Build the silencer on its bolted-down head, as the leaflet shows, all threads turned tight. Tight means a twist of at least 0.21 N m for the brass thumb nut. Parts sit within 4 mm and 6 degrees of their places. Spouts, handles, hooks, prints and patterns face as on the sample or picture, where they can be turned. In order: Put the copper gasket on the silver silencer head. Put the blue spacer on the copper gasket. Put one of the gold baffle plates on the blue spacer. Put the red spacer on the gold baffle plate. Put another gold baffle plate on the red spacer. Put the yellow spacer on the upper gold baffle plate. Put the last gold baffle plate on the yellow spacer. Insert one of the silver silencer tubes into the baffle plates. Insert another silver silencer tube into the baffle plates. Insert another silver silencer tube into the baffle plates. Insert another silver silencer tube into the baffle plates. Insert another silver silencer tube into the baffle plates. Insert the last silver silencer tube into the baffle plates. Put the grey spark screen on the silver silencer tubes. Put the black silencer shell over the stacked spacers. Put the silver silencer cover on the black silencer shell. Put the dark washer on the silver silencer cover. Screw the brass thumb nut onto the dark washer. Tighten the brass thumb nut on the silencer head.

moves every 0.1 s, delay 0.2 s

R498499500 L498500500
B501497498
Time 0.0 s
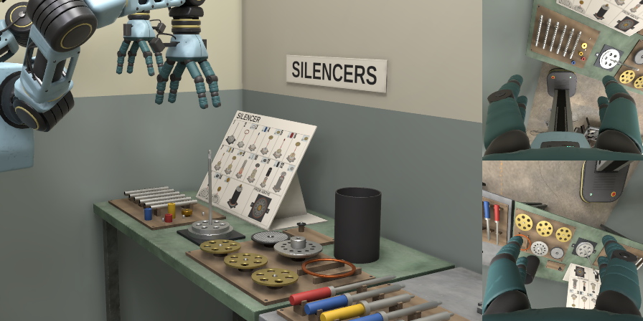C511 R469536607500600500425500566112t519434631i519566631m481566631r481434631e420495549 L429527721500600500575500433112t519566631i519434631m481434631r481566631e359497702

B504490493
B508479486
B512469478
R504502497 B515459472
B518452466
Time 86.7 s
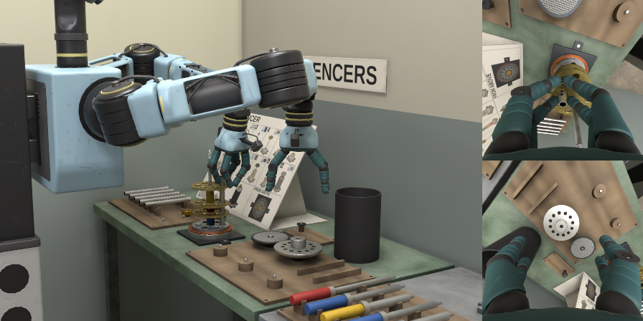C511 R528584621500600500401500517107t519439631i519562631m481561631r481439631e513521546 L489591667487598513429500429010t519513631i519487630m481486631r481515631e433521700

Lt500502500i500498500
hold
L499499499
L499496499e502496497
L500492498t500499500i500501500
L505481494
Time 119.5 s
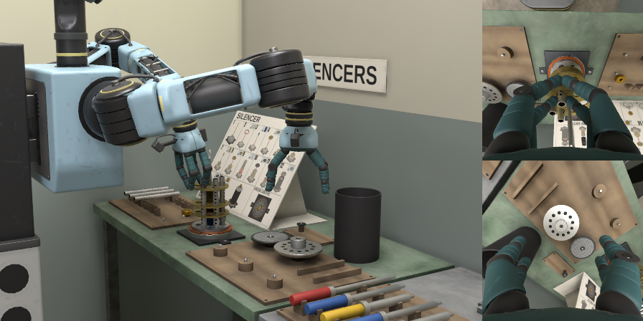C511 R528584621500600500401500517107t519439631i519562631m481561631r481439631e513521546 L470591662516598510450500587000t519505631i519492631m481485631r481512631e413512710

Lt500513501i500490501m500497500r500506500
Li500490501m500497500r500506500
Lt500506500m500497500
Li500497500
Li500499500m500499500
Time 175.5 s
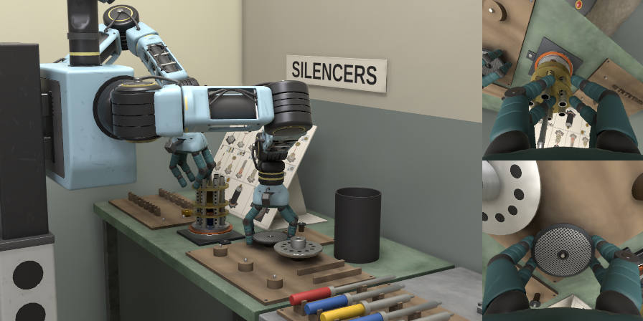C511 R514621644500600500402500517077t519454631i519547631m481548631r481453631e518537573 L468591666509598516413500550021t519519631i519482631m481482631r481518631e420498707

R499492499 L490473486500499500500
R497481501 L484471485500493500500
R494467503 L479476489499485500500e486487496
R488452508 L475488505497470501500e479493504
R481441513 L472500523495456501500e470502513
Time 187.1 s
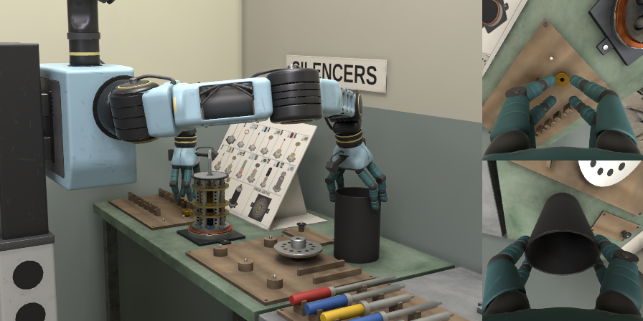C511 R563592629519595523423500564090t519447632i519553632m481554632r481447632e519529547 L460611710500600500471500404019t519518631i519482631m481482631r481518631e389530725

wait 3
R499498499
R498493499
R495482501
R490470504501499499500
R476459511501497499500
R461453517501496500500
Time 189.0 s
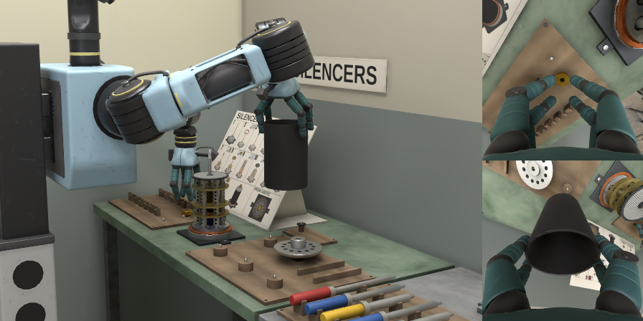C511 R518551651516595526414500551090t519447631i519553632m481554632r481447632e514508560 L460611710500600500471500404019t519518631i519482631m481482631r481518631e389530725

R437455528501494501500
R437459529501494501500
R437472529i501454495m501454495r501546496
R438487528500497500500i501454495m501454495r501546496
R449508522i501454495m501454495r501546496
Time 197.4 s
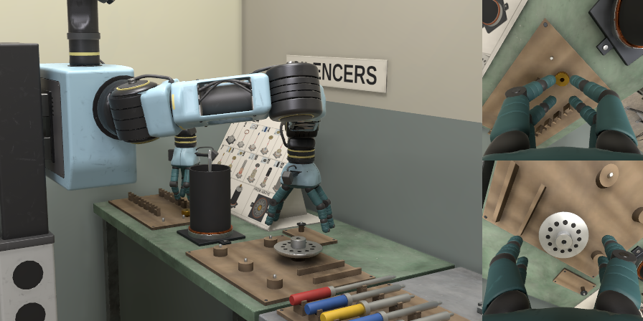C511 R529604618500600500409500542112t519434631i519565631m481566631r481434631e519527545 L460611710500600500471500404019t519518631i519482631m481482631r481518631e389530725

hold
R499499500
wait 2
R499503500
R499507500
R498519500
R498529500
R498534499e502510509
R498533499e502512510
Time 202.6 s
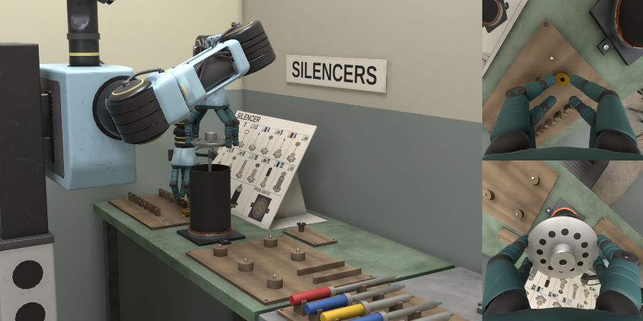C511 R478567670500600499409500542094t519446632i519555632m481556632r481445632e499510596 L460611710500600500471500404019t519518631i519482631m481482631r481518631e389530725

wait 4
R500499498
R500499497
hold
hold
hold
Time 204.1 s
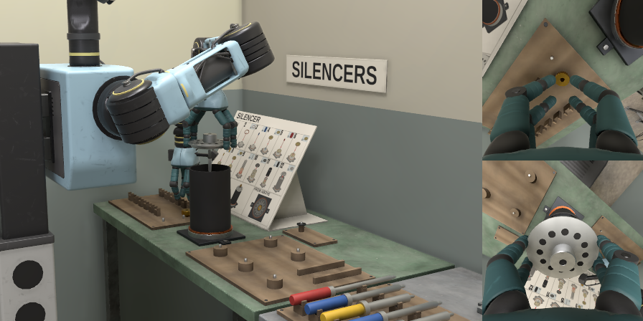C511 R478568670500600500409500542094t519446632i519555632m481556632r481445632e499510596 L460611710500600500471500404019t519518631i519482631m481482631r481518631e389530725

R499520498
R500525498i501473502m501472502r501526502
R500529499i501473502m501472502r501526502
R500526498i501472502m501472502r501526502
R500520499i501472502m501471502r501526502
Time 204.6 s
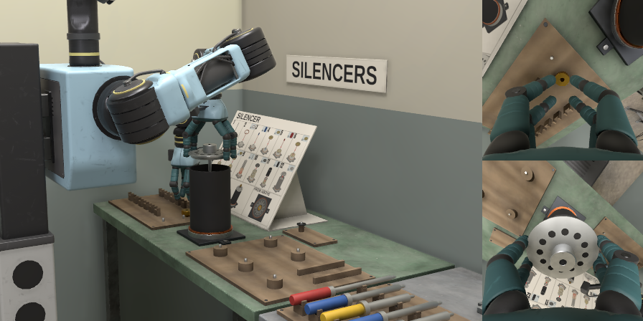C511 R478577670500600500409500542094t519446632i519556632m481556632r481445632e500514597 L460611710500600500471500404019t519518631i519482631m481482631r481518631e389530725

R500512499i501472502m501472502r501526502
R500506499i501472501m501471501r501526501
Ri501472501m501471501r501526501
R500500499500501500500i501473501m501472501r501526501
Ri501473501m501472501r501526501
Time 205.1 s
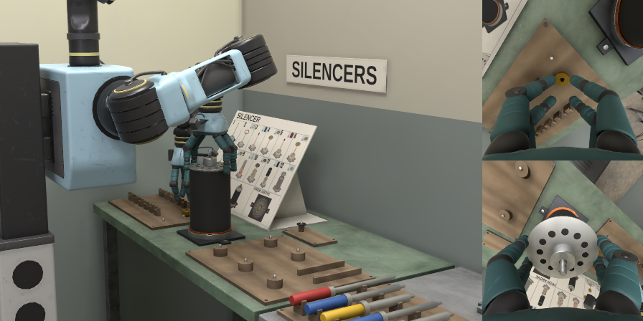C511 R478583670500600500409500542094t519446632i519555632m481556632r481445632e501516598 L460611710500600500471500404019t519518631i519482631m481482631r481518631e389530725

Ri501473501m501472501r501526501
Ri501473501m501472501r501526501
Ri502473501m502472501r502526501
R500499499t499509501i501486502m501486502r501513502
Rt500501500i500501500m500501500r500501500
Rt500498500i500502500m500502500r500498500
Rt500496500i500504500m500504500r500496500
Rt500490500i500506500m500506500r500493500
Rt499490500i500507500m500506500r500492500
Rt499494499i500505499m500505499r500494499
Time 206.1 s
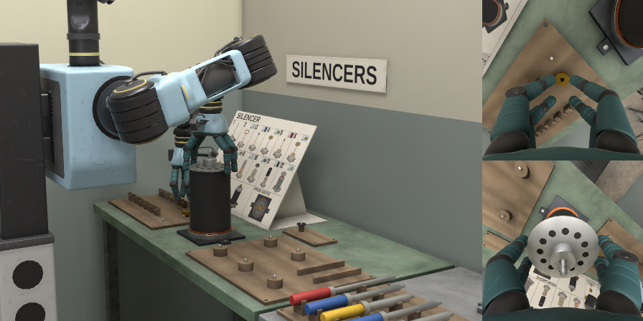C511 R478583670500600500409500543104t520440631i519560632m481561632r481441632e501516598 L460611710500600500471500404019t519518631i519482631m481482631r481518631e389530725

Rt499499500
R499498498
R499495498
R499486498i500501500r500499500
R500475498
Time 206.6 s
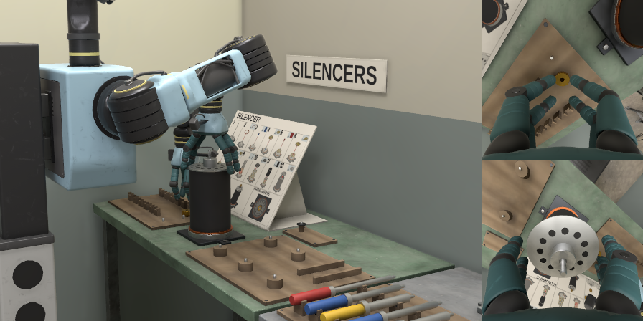C511 R478582670500600500409500542112t519434631i519565631m481565631r481435631e501516598 L460611710500600500471500404019t519518631i519482631m481482631r481518631e389530725

R500471499
R500476499
R499485499
hold
hold
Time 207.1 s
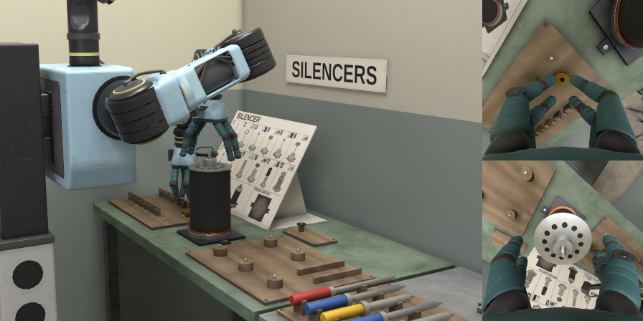C511 R478573670500600500409500543112t519434631i519566631m481566631r481434631e500512597 L460611710500600500471500404019t519518631i519482631m481482631r481518631e389530725

hold
R500499498
hold
Rt500506500i500494500m500494500r500506500
R501498499500498499500t500512500i500488500m500488500r500512500
R503496499499495499500m500488500
R509491500498487499500t500510499i500489499m500489499r500510499
R515484500496478499500t500511499i500489499m500489499r500510499
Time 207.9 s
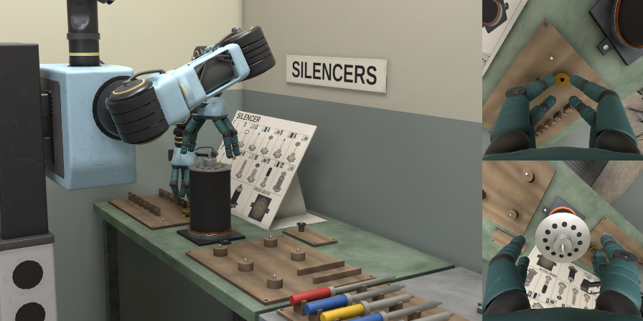C511 R478573670500600500409500541096t519445632i519557632m481556632r481443632e500512597 L460611710500600500471500404019t519518631i519482631m481482631r481518631e389530725

R523477501494466498500t500511500i500489500m500489500r500511500
R528471502492458498500t500512500i500488500m500488500r500512500
R532470503490453499500t500513500i500488500m500487500r500512500
R533472503490451500500t500512500i500488500m500488500r500511500
R533482502493450500500t500512500i500488500m500488500r500512500
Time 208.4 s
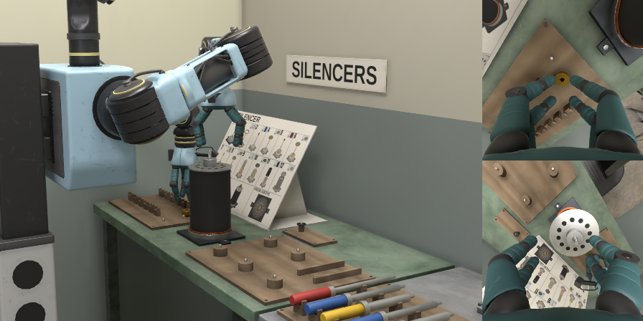C511 R488564671504600492400504496064t519461631i519541631m481540631r481458631e497512600 L460611710500600500471500404019t519518631i519482631m481482631r481518631e389530725

R533494501497450499500t500511500i500488500m500488500r500512500
R534510499502450498500t500505500i500489500m500494500r500512500
R535523499506450496500t500504500i500495500m500495500r500505500
R535531499508449495500t500501500m500499500
R534535499509449493500t500506499i500493498m500492498r500507498
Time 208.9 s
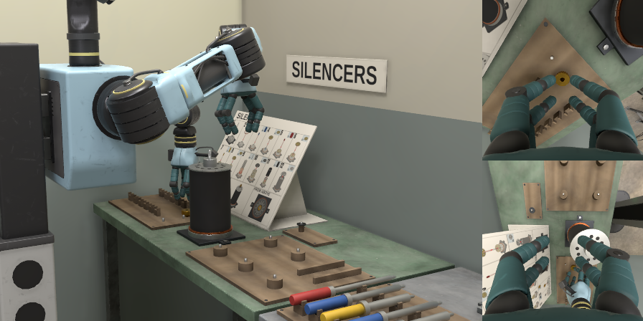C511 R502562673512599493427504432035t519474631i519526631m481527631r481474631e498514599 L460611710500600500471500404019t519518631i519482631m481482631r481518631e389530725

R533536500508449491500t500501500i500498500m500497500r500503500
R533536499507450489500t500506499i500491498m500491498r500510498
R533536499506450487500t500498501i500501501m500501501r500499501e521516474
R533536499505451485500t500498500e518515476
R533537499504452482500
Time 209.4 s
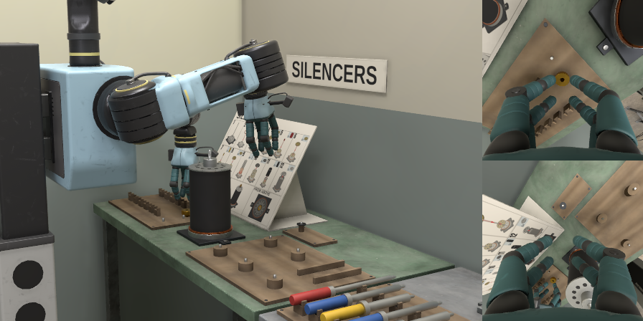C511 R515576674520597513484516403025t519479631i519521630m481520630r481480630e509520588 L460611710500600500471500404019t519518631i519482631m481482631r481518631e389530725

R533537499504452480500t500499500r500498500
R533538499503453478500i500501500
R533537500502456477500
R529537499501462478500
R523536499501469481500
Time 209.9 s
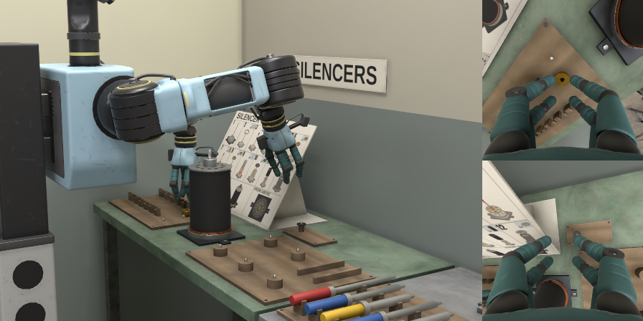C511 R529591675528589535554515417031t519476631i519523631m481523631r481476631e515527579 L460611710500600500471500404019t519518631i519482631m481482631r481518631e389530725

R516531499501479486500
R509526499501487491500
R504517499
R502511498
R500504499
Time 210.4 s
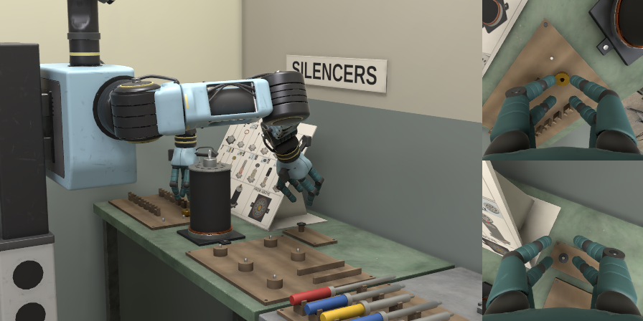C511 R537604675532582547582501442031t519476631i519524631m481523631r481476631e516534577 L460611710500600500471500404019t519518631i519482631m481482631r481518631e389530725

hold
hold
hold
R499501499500499500500
R499505499500498500500
R498513499500495500500
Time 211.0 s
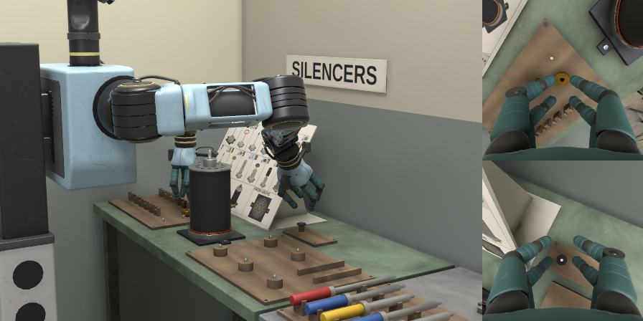C511 R537606675533582547582500443031t519476631i519524631m481523631r481476631e516535577 L460611710500600500471500404019t519518631i519482631m481482631r481518631e389530725

R497521500500493500500
R497525500500493500500
R498525499
R499518499
R499511499
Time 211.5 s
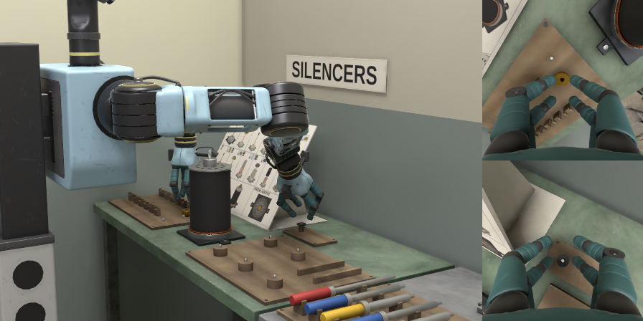C511 R537615676529582549586500450031t519476631i519524631m481523631r481476631e516539578 L460611710500600500471500404019t519518631i519482631m481482631r481518631e389530725

hold
hold
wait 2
R500500498t500505500i500495500m500495500r500505500
R500501498
Rt500505500i500495500m500494500r500505500
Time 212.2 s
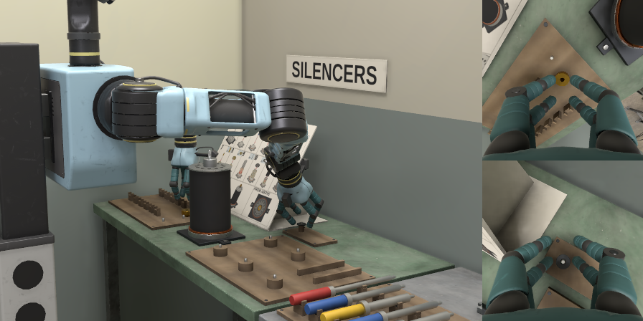C511 R537617676529582549586500450031t519477631i519524631m481523631r481476631e516541578 L460611710500600500471500404019t519518631i519482631m481482631r481518631e389530725

Rt500505500i500495500m500494500r500505500
Rt500505500i500495500m500494500r500501500
R499499499t500505500i500495500m500500499r500500499
Rt500505500i500495500m500500499r500500499
Rt500505500i500495500r500501500
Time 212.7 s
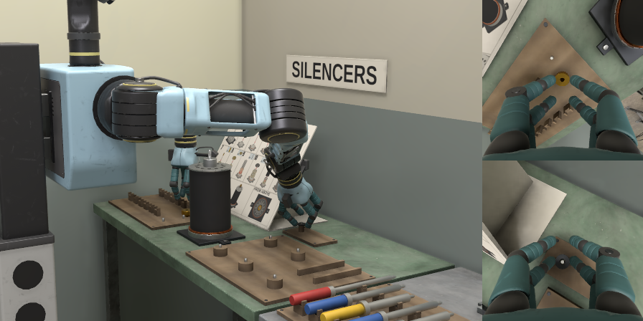C511 R537617676529582549586500450015t519485631i519516631m481517632r481480632e516541578 L460611710500600500471500404019t519518631i519482631m481482631r481518631e389530725

Rt500505500i500495500r500500501
Rt500505500i500495500r500499500
Rt500505500i500495500r500500499
Rt500504500i500495500
Rt500502499i500497499m500496499r500505499
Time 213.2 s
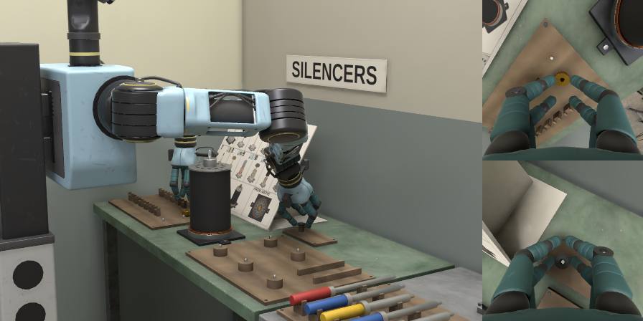C511 R537617676529582549586500450001t519492631i519509631m481519631r481479631e516541578 L460611710500600500471500404019t519518631i519482631m481482631r481518631e389530725

Rt500502498i500496497m500494498r500507498
Rt500503498i500495497m500493498r500508499
hold
Rr500506499
hold
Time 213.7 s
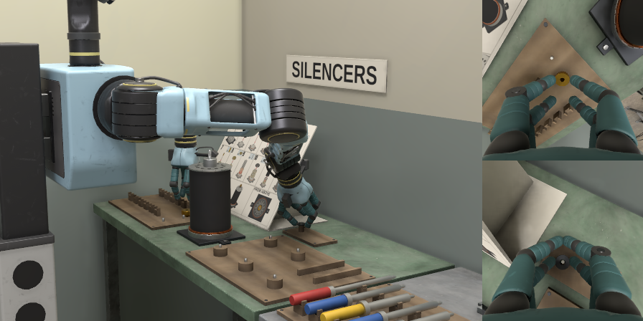C511 R537617676529582549586500450000t519494630i519507631m481518631r481482631e516541578 L460611710500600500471500404019t519518631i519482631m481482631r481518631e389530725

hold
R499496499
R499489499
R497479499
R489465499e502478495 Le502499500
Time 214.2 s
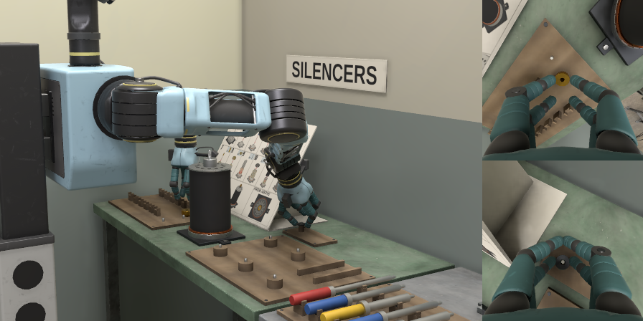C511 R537617676529582549586500450000t519494630i519507631m481518631r481482631e516540578 L460611710500600500471500404019t519518631i519482631m481482631r481518631e389530725

R479453500
R466443501t500502499
R457439501
R449439501
R443443501
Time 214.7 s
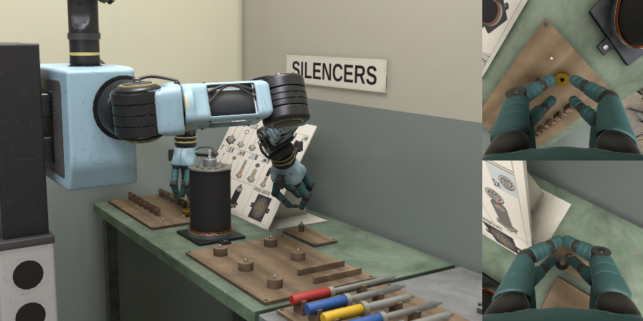C511 R527598676529582550586500450000t519494630i519507631m481518631r481482631e516529576 L460611710500600500471500404019t519518631i519482631m481482631r481518631e389530725

R438446502
R435448502e487468513
R433451502i500496498e484468516
R434455502
R438465501
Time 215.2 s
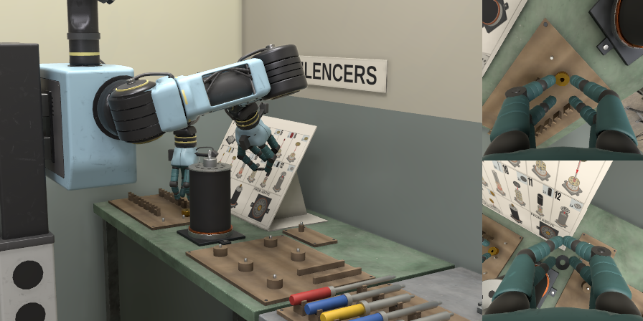C511 R506578677529582550586500450000t519494630i519507631m481518631r481482631e512516579 L460611710500600500471500404019t519518631i519482631m481482631r481518631e389530725

R446477500
R461489498
R476496498
Rt500502499
hold
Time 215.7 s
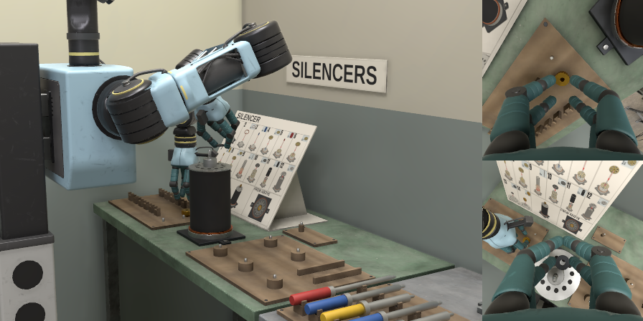C511 R484567678529582549586499450000t519494630i519507630m481518631r481482631e506509585 L460611710500600500471500404019t519518631i519482631m481482631r481518631e390530725

hold
Ri500497498
hold
Ri500497499
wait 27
R499499498 L500501499t500503500i500497500m500497500r500503500
R498500496 L500504499
R496500493 L500513499r500502500
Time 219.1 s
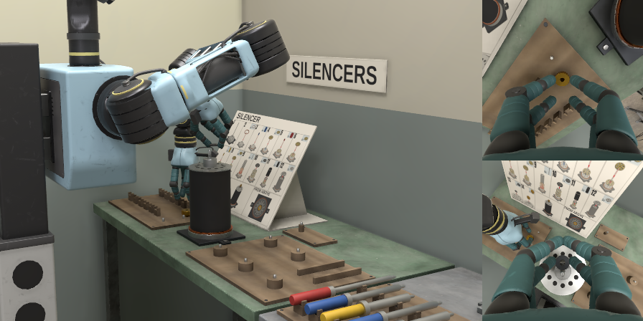C511 R482567678529582549586500450000t519494630i519507630m481518631r481482631e506509586 L460611710500600500471500404019t519518631i519482631m481482631r481518631e390530725

R494501489 L500521499
R493501488 L500525499e507513501
R493502488 L500524499e506514501
R495503491500499500500 L499518499
R497504495 L499511499
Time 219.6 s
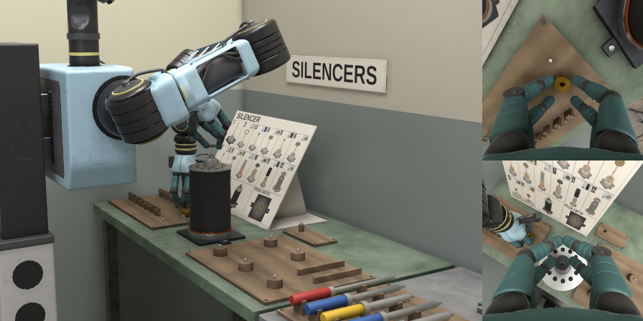C511 R480567675529582549586500450000t519494630i519507630m481518631r481482631e507508584 L460618710499600500471499404025t519521631i519480631m481479631r481520631e392533725

R499506497
R499507498i500496498
R499509498
R499510498 L500499498
R500508499i500496499
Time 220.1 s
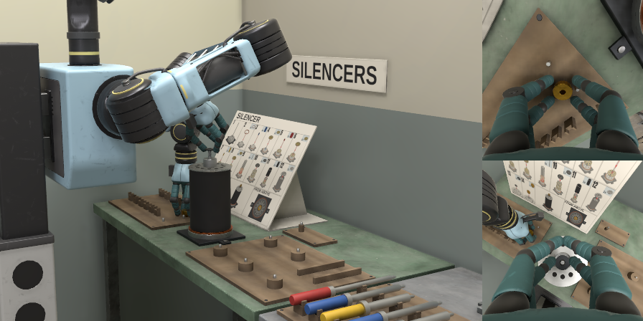C511 R479570673528582550587500451000t519494630i519507630m481518631r481482631e507509584 L460622710500600500471500404025t519521631i519480631m481479631r481520631e392535725

R500505499
R500502499
hold
hold
hold
